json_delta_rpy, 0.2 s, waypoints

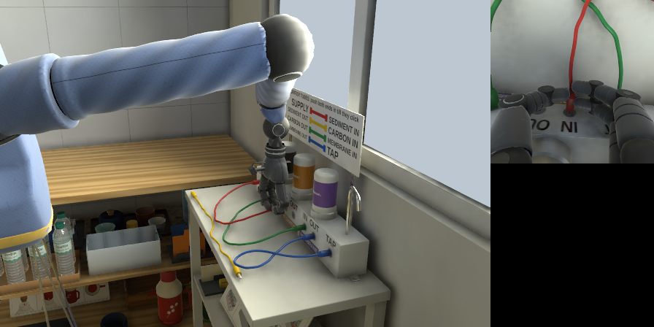R 788 -122 46, 0 0 -100, 15 99 0, 4, tips 0 -16 159, 15 8 159, -15 13 159. Base. Camera 111 -1188 641, 45 83 -33, 88 -48 0

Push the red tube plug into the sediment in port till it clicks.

{"arm": {"position": {"x": 0.1, "y": 0.1, "z": 0.0}, "grip": 0.00, "thumb": {"thumb_x": 0.0, "thumb_y": 8.0, "thumb_z": -4.0}, "index": {"index_x": 0.0, "index_y": -4.8, "index_z": -2.7}, "middle": {"middle_x": 0.0, "middle_y": -7.0, "middle_z": -2.0}}}
